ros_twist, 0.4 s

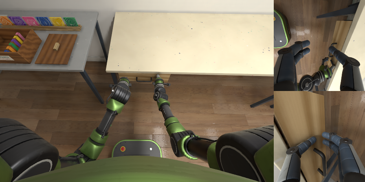R 647 -162 708, 68 -1 -73, -73 2 -68, 15, tips 0 -17 145, 12 15 147, -12 15 147. L 488 72 863, 31 -1 -95, 95 -3 31, 50, tips 0 34 146, 12 -33 147, -12 -33 147. Base. Head 0 63. Camera 96 0 1602, 45 0 -89, 0 -100 0

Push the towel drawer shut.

right_twist: {linear: {x: -0.119, y: 0.004, z: 0.042}, angular: {x: 0.00, y: 0.05, z: 0.00}}
right_gripper: {position: 0.115}
right_thumb: {thumb_x: 0.000, thumb_y: -0.117, thumb_z: -0.025}
right_index: {index_x: 0.000, index_y: 0.084, index_z: 0.001}
right_middle: {middle_x: 0.000, middle_y: 0.085, middle_z: 0.001}
left_twist: {linear: {x: 0.000, y: 0.000, z: 0.000}, angular: {x: 0.00, y: 0.00, z: 0.00}}
left_gripper: {position: 0.125}
left_thumb: {thumb_x: 0.000, thumb_y: 0.075, thumb_z: 0.001}
left_index: {index_x: 0.000, index_y: -0.073, index_z: 0.002}
left_middle: {middle_x: 0.000, middle_y: -0.074, middle_z: 0.002}
cmd_vel: {linear: {x: 0.000, y: 0.000}, angular: {z: 0.000}}
head: {pan: 0.00, tilt: 0.00}
